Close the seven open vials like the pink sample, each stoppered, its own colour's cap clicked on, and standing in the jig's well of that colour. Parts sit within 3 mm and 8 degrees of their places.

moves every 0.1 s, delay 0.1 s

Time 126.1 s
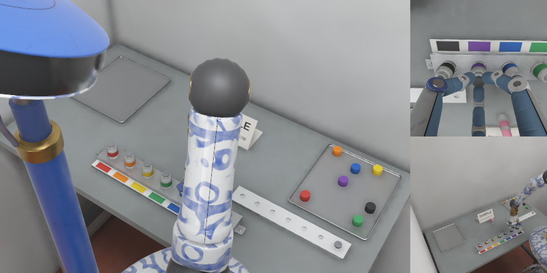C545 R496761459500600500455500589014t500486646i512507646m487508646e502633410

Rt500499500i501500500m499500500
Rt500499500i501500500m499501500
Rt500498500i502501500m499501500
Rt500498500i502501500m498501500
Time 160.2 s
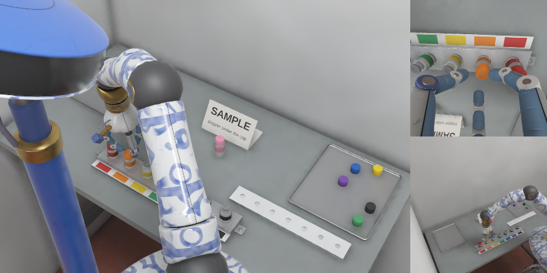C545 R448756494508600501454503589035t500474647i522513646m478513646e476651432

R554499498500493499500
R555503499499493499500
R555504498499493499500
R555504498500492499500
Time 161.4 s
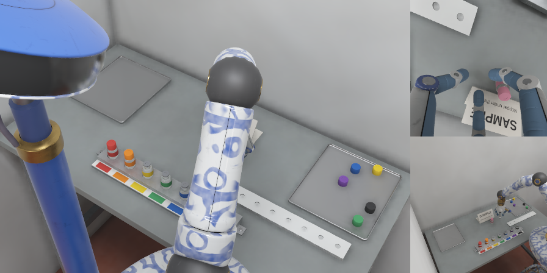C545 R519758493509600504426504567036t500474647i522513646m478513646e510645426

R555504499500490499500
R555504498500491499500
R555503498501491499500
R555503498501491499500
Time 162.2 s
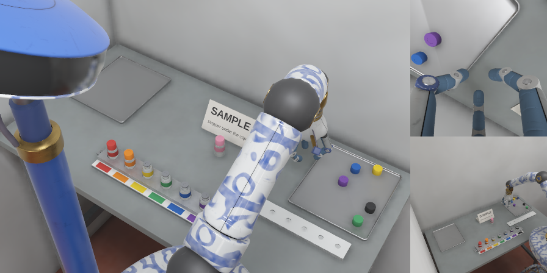C545 R567761492509599506410506543036t500474647i522513646m478513646e535656424

R555503499501493499500
R554504498501493499500
R553505498500493499500
R552505499500494499500
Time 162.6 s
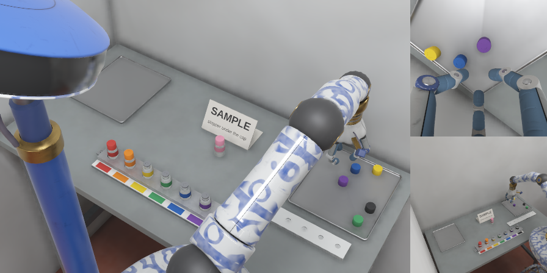C545 R590762492509599508406506532036t500474647i522513646m478513646e547667423

R549506500501494499500
R539508500
R527508500
R513505501500499499500
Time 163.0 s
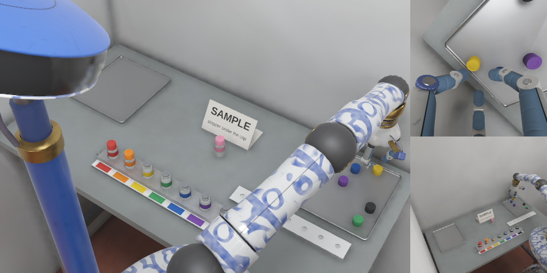C545 R611765492508599508403506525036t500474647i522513646m478513646e555684425

R504502501
hold
hold
hold
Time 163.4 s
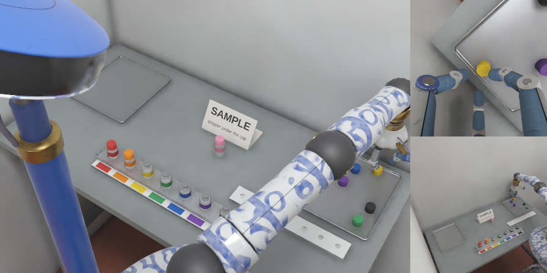C545 R614767492508599508403506524036t500474647i522513646m478513646e556690426

hold
hold
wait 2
R498507497
R496515495t500502500i498499500m501499500
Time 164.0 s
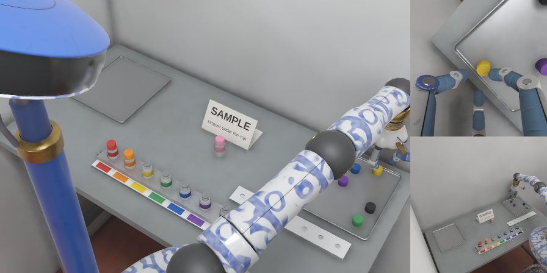C545 R614767492509599509403506524036t500474647i522513646m478513646e556689426

R497518496t500503499i497499499m503498499
R499516498t500507497i492495497m508495497
R500510499t500501500i500500501m500500501
Rt500504499i496497499m504498499
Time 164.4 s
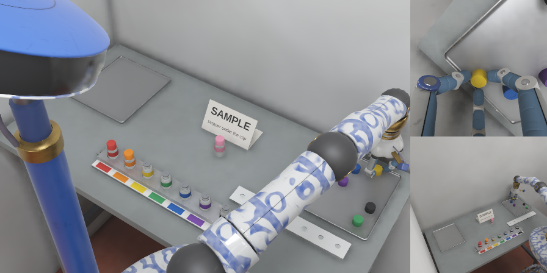C545 R613774490509599508403506524026t500479645i518511645m482510645e557689425

Rt500496502i503502502m497502502
R500500500t500500501i500500501m500500501
Rt500505501i496497501m504497501
Rt500502500i499500500m501500500
Rt500505498i493496497m507496497
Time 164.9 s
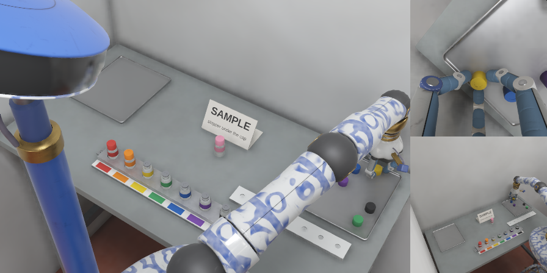C545 R613775490509599509403506524024t500481647i517510647m483510647e557690425

Rt500503499i497498499m503498499
Rt500508497i491495496m509495496
Rt500512495i485492493m514492493
Rt500513494i484490491m516491491
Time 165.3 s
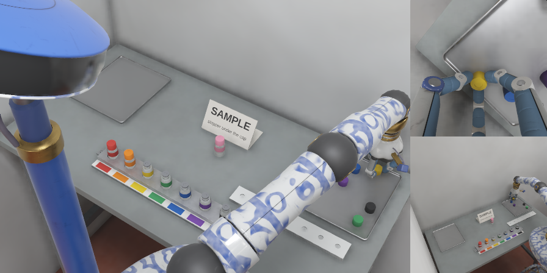C545 R613775490509599509403506524021t500482646i516509646m484509646e557690425

hold
hold
R498488500m515491492
R493475499500501500500
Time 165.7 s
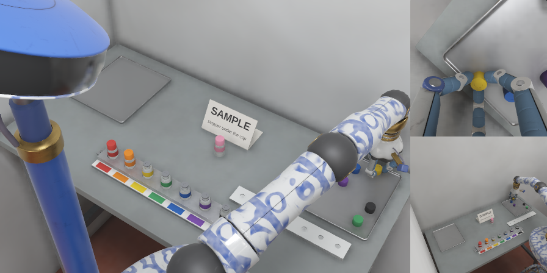C545 R613774490509599508403506524020t500483646i516509646m485509646e557690425

R480466499500502500500
R467465499499503501500
R456471499498505501500
R450480499497507501500
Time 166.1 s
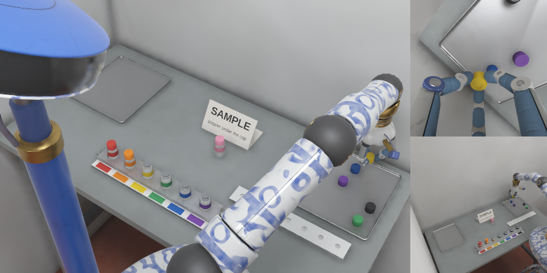C545 R603760490509599508404506527019t500483646i516509646m485509646e553675422

R445488498497508501500
R444493499497508502500
R443496499497509502500
R443498499496509502500
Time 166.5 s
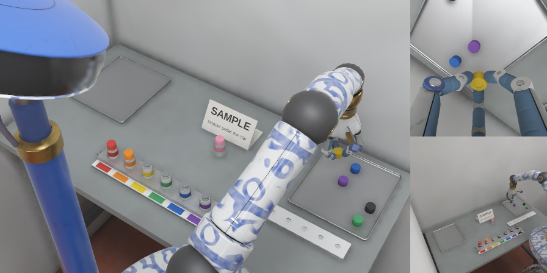C545 R580756489509600503408507538019t500483646i516509646m485509646e542659421

R443498500496510502500
R444498500496510502500
R444498499496510502500
R444498499496511502500
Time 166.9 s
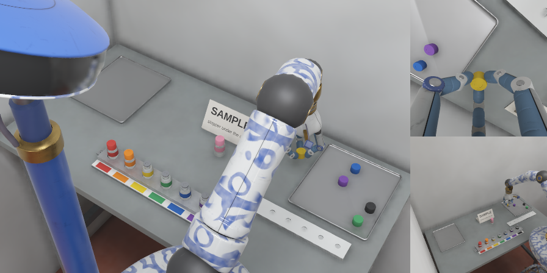C545 R558755489508600498413507549019t500483646i516509646m485509646e530652423

R444498499496511501500
R444497499496510501500
R444498500496510502500
R445498500496511502500
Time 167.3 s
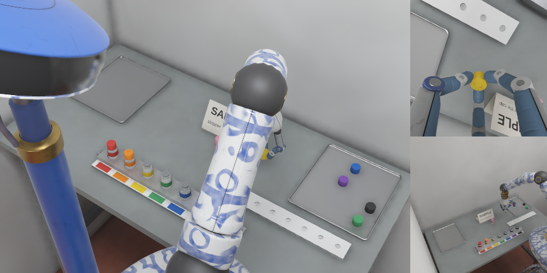C545 R534754488506600492422509562019t500483646i516509646m485509646e519647425

R445498499496511502500
R444498499497510501500
R445498499497510501500
R445497499497510502500
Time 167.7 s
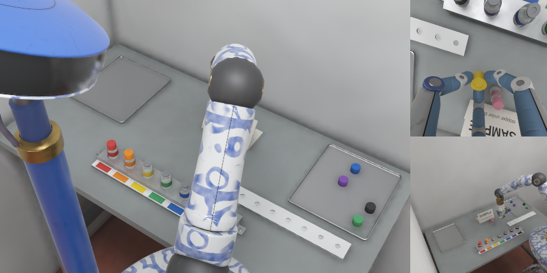C545 R510753487502599486433512573019t500483646i516509646m485509646e509646427

R445497500497509502500
R445498500497509501500
R446500499497509501500
R447501499497508502500
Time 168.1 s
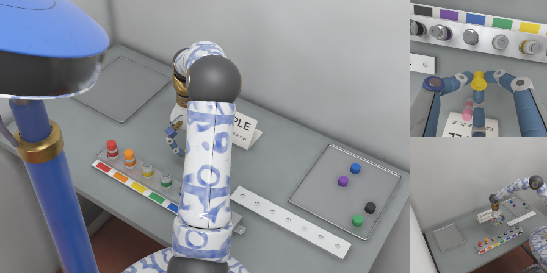C545 R483752486498598481445515582019t500483646i516509646m485509646e500647430

R449503499498507502500
R452506499498506501500
R463510500499505501500
R476512500
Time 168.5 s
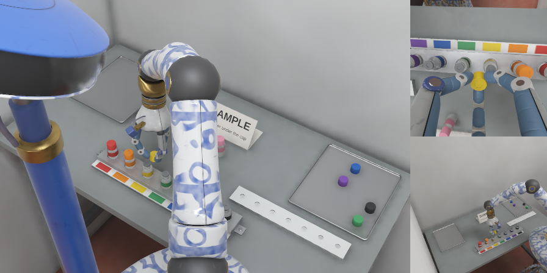C545 R461754485495597478453517587019t500483646i516509646m485509646e491650433

R489508500
Ri484491491m514490492
hold
R501500500
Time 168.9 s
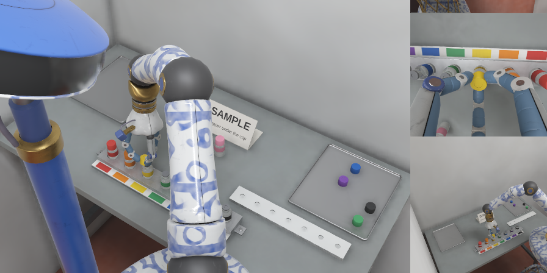C545 R457757485494597478454517587019t500483646i516509646m485509646e488652435

hold
hold
hold
R503501504494500504500
R505503507489500507500
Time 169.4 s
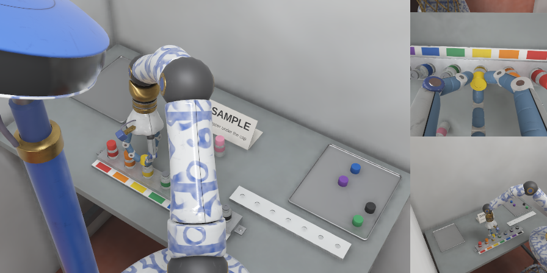C545 R457757485493597477454517587019t500483646i515509646m484508646e488652435

R505505508489500507500
R503505504493500505500
R501504500497500503500m515492492
R500503499499500501500
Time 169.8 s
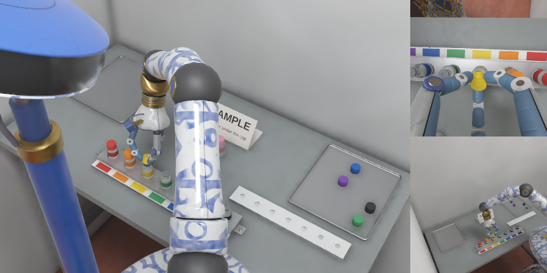C545 R459759487485592464452525584019t500483646i515509646m484508646e492661442

R499502499
R498502498501500499500
R498501496506500496500
R498500496512500492500
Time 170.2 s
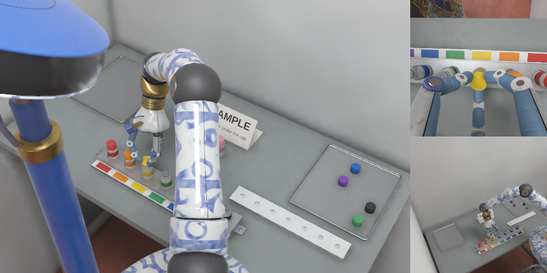C545 R458760487486593465452524585019t500483646i515509646m485509646e492662443

R498500496516500489500
R498500496517500488500
R498500496517500489500
R497501496515500490500
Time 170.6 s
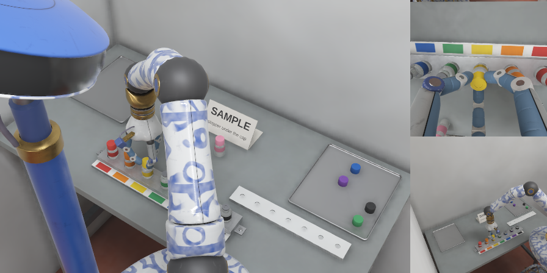C545 R458761486499599485455513588019t500483646i515509646m485509646e486652434

R498500498510500493500
hold
hold
hold
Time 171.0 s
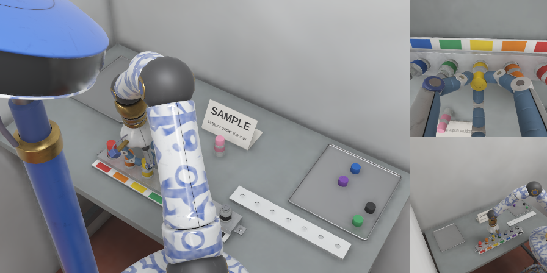C545 R457761485508600500456504590019t500483646i515509646m485509646e480647429

hold
hold
R500501499
R501501499
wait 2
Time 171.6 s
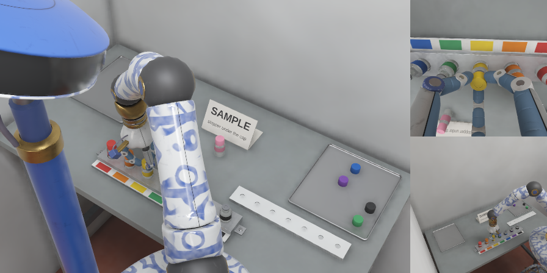C545 R457761485508600500456504590019t500483646i515509646m485509646e480647429

hold
R500502500
R500505500t500520489i475484483m524486485
R500507500t500530480i464478468m535479471
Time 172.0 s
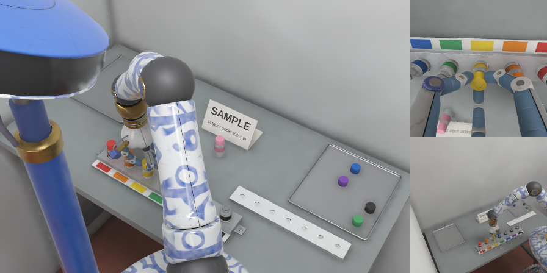C545 R457761485508600500456504590019t500483646i515509646m485509646e480647429

R500506500t500532478i463477465m537478468
R500507500i463478466
R500508500m537479468
Ri464478467
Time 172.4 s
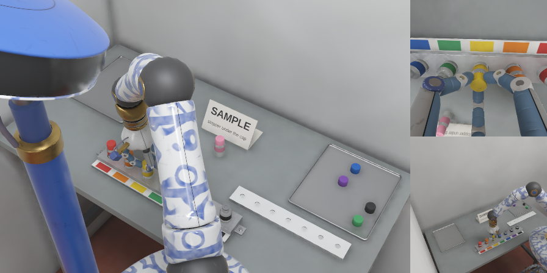C545 R457763485508600500456504590018t500484645i514508645m485508645e480648430

Ri463479467m538479466
R500503500
R500500500
R500497500
R500495500
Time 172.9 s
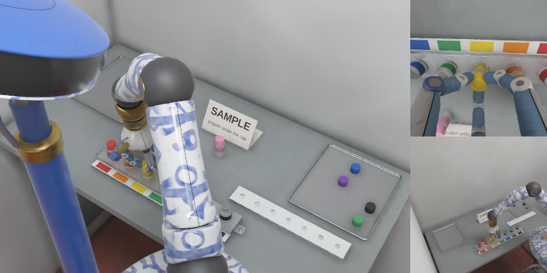C545 R457763485508600500456504590018t500484645i514509645m485508645e480648429

hold
R501498500
hold
hold
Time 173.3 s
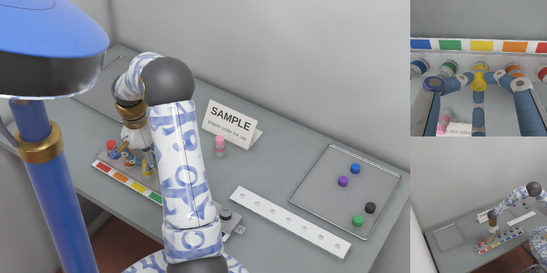C545 R457762485508600500456504590018t500484645i514509645m485508645e480647429

R500502500t500524486i470482477m531482477
R500505500t500509496i489493494m512493494
R500504500t500499500i500500501m500500501
Rt500499500i501500500m499501500
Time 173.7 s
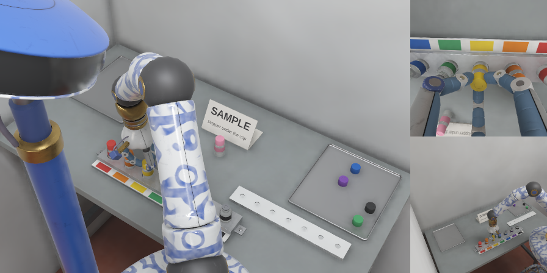C545 R457762485508600500456504590018t500484645i514509645m485508645e480648429

Rt500499500i501501500m499501500
Rt500498499i501501499m499501499
Rt500495500i504502500m496502500
R500498499t500493500i506503500m495503500
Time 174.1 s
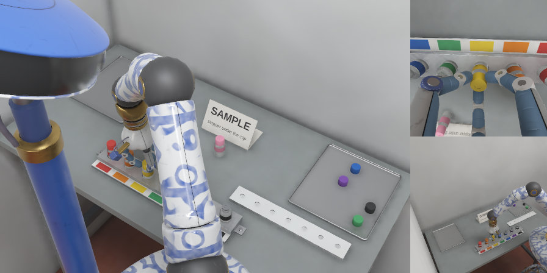C545 R457763485508600500456504590024t500481645i517510646m482510646e480648430

R501487499t500495501
R505477498t500498501i503501501m498501500
R522477494500499500500
R541484489499497501500
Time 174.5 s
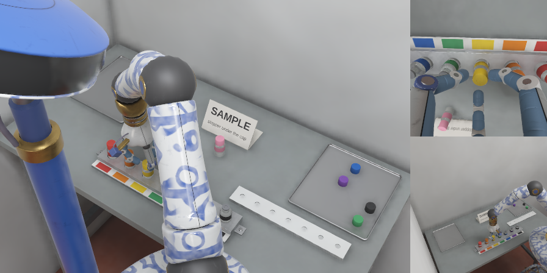C545 R458758485508600500456504590035t500475646i522513646m478512646e481645427

R552493486499496501500
R554501485500497501500
R554504484500497501500
R555504484499496500500
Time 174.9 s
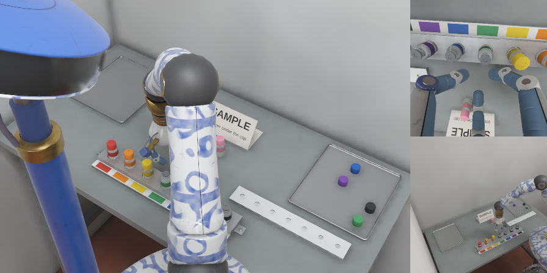C545 R478755480507600500452503587035t500475646i522513647m478512646e491639420

R555505484499496500500
R555505484499496501500
R555504484500495501500
R555504484500495501500
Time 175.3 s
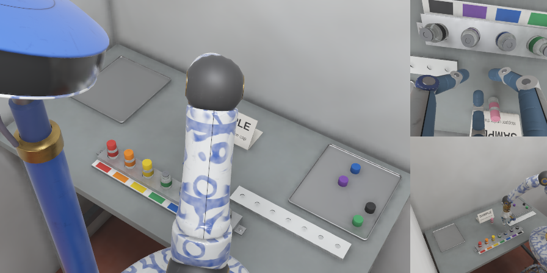C545 R499756474506600500447503585035t500475646i522513647m478512646e502636415

R555505485500495500500
R555505485499496500500
R555504485499496501500
R555504484500495501500
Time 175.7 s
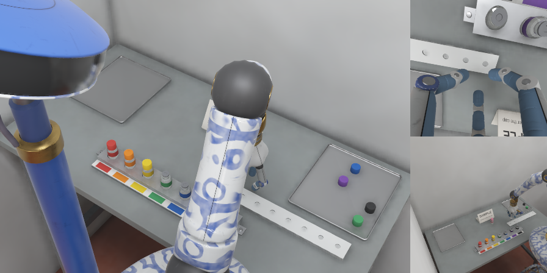C545 R526759467504600500440502580035t500475646i522513647m478512646e513636412

R555505484500495501500
R554505485500496500500
R555504485500496500500
R555504484500496500500
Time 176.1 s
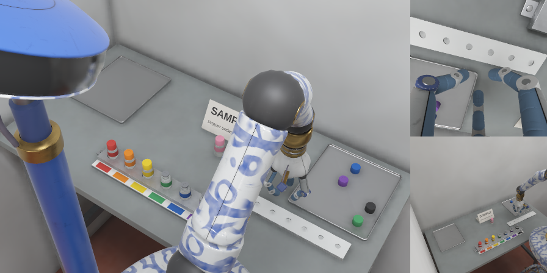C545 R550761461502600500435501576035t500475646i522513647m478512646e525639409

R554505484500496501500
R553505486500496500500
R552506486500497500500
R549507486500497500500
